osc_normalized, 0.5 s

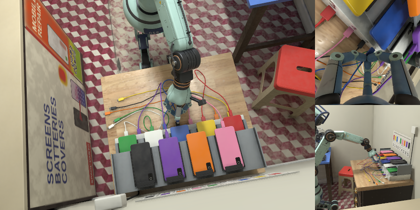R 634 -1 82, 50 -23 -83, 21 -90 37, 1, tips 0 -11 132, 8 3 131, -5 3 133. Base. Camera 867 -41 1054, -28 -2 -96, 17 98 -7

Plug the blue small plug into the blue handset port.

[0.036, 0.002, 0.012, 0.108, 0.054, 0.000, 1.00, 0.000, 0.000, 0.000, 0.000, 0.000, 0.000, 0.000, 0.000, 0.000, 0.000, 0.000, 0.000]
